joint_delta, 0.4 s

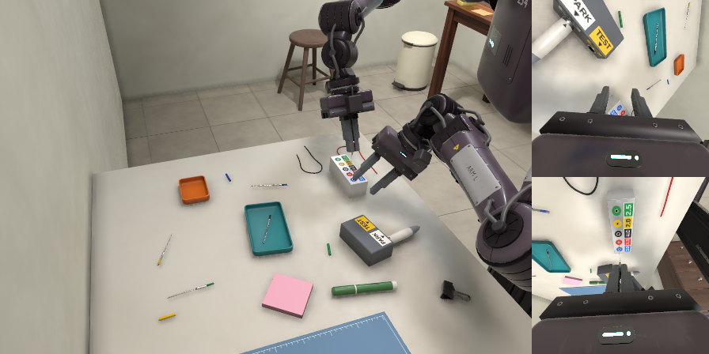R joints 75 37 -84 107 -69 9 44, 388 -6 120, -21 46 -87, -91 -41 0, 3. L joints 37 46 -91 136 16 -91 154, 358 76 84, 59 3 -81, 79 -19 58, 40. Torso joints 738. Base. Camera 497 854 673, 8 -79 -60, -99 -10 -1

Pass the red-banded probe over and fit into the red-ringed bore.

R491499494494508492491498 B500500500
